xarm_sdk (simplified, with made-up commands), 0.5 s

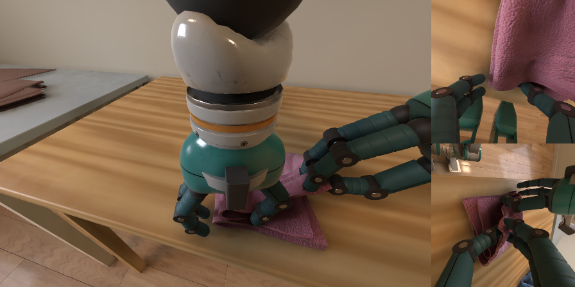R 334 -71 80, 1 67 -74, -1 74 67, 0, tips 0 -9 146, 12 5 148, -12 6 147. L 288 25 22, 1 -5 -100, 26 -97 5, 55, tips 0 37 145, 12 -36 147, -12 -36 146. Base. Head 14 39. Camera 190 21 229, 75 19 -63, 25 -97 0
right.set_servo_cartesian([333.9, -71.0, 79.7, 137.8, 0.6, 179.8])
right.set_gripper_position(0)
right.move_thumb(0.0, -8.5, 146.4)
right.move_index(11.5, 5.3, 147.9)
right.move_middle(-11.5, 5.9, 147.3)
left.set_servo_cartesian([287.9, 25.4, 22.0, 177.2, 0.3, 14.9])
left.set_gripper_position(373)
left.move_thumb(0.0, 36.7, 144.9)
left.move_index(11.5, -35.7, 146.6)
left.move_middle(-11.5, -35.8, 146.4)
base.move(0.0, 0.0, 0.0)
head.move(14.3, 39.0)

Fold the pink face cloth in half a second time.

right.set_servo_cartesian([333.9, -70.9, 79.7, 137.8, 0.6, 179.8])
right.move_thumb(0.0, 3.7, 140.9)
right.move_index(11.5, -5.0, 143.5)
right.move_middle(-11.5, -3.6, 143.0)
left.set_servo_cartesian([290.6, 26.7, 25.2, 183.9, 0.0, 11.3])
left.set_gripper_position(376)
left.move_thumb(0.0, 36.9, 146.0)
left.move_index(11.5, -36.3, 146.6)
left.move_middle(-11.5, -36.2, 146.4)
base.move(-0.1, 0.0, 0.0)
head.move(14.2, 39.0)
